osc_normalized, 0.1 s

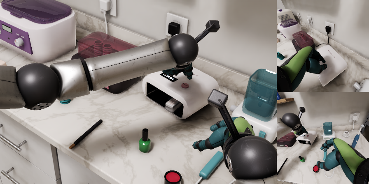R 549 -109 187, 11 70 -70, 99 -14 1, 45, tips 15 17 125, 24 77 125, 7 77 125, -10 40 66, -21 39 60. L 794 103 133, 47 -17 -87, -34 -94 0, 0, tips 15 -37 124, 16 -56 125, 6 -44 74, -10 -40 66, -21 -39 60. Camera 21 -349 709, 63 51 -59, 64 -77 2

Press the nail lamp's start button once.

[0.000, 0.000, 0.000, 0.000, 0.000, 0.000, 0.06, 0.000, 0.000, 0.000, 0.000, 0.000, 0.000, 0.000, 0.000, 0.000, 0.000, 0.000, 0.000, 0.000, 0.000, 0.000, 0.001, 0.000, -0.048, 0.000, 0.000, 0.000, 1.00, 0.000, 0.000, 0.000, 0.000, 0.000, 0.000, 0.000, 0.000, 0.000, 0.000, 0.000, 0.000, 0.000, 0.000, 0.000]
